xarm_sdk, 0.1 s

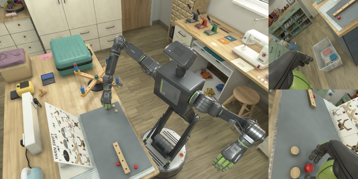R 378 -332 34, -1 -1 -100, 75 66 -1, 35, tips 14 22 124, 24 71 125, 6 72 125, -10 40 66, -21 39 60. L 200 474 206, 0 1 -100, -98 17 0, 96, tips 15 12 123, 21 -106 124, 4 -106 125, -13 -107 122, -28 -104 102. Base. Camera 814 460 1150, -46 -52 -72, -75 66 0
right.set_servo_cartesian([377.9, -332.2, 34.4, -179.2, 0.2, 131.6])
right.set_gripper_position(306)
right.move_thumb(14.5, 22.0, 124.3)
right.move_index(23.9, 71.3, 125.2)
right.move_middle(6.0, 71.7, 125.2)
right.move_ring(-10.0, 40.3, 65.8)
right.move_little(-21.1, 38.7, 59.8)
left.set_servo_cartesian([199.8, 473.9, 205.9, 179.9, 0.3, -100.0])
left.set_gripper_position(850)
left.move_thumb(15.1, 12.0, 123.1)
left.move_index(21.1, -105.7, 124.2)
left.move_middle(4.0, -106.2, 125.3)
left.move_ring(-12.5, -106.9, 121.5)
left.move_little(-28.1, -104.4, 102.2)
base.move(0.0, 0.0, 0.0)

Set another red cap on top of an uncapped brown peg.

right.set_servo_cartesian([378.1, -332.6, 28.3, -179.3, 0.3, 131.5])
right.set_gripper_position(309)
right.move_thumb(14.1, 21.5, 124.3)
right.move_index(23.9, 71.4, 125.2)
right.move_middle(5.9, 71.9, 125.1)
right.move_ring(-10.1, 40.6, 65.0)
right.move_little(-20.7, 38.6, 59.8)
left.set_servo_cartesian([200.2, 474.1, 205.8, 179.9, 0.3, -100.0])
base.move(0.0, -0.1, 0.0)
